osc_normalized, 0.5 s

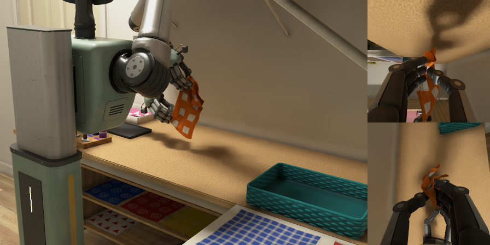R 485 -79 1062, 23 -52 -82, -97 -8 -22, 0, tips 0 -3 141, 23 13 147, 0 12 149, -23 14 147. L 483 1 918, 3 -83 -55, 100 0 5, 0, tips 0 5 142, 23 -12 146, 0 -12 147, -23 -11 146. Base. Camera -809 -1030 1373, 77 57 -28, 60 -80 3

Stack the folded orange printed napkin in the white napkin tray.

[-0.010, 0.004, 0.007, -0.014, 0.009, 0.001, 1.00, 0.000, 0.000, 0.000, 0.000, 0.000, 0.000, 0.000, 0.000, 0.000, 0.000, 0.000, 0.000, -0.008, -0.023, -0.008, -0.048, 0.016, -0.013, 1.00, 0.000, 0.000, 0.000, 0.000, 0.000, 0.000, 0.000, 0.000, 0.000, 0.000, 0.000, 0.000, 0.000, 0.000, 0.000]
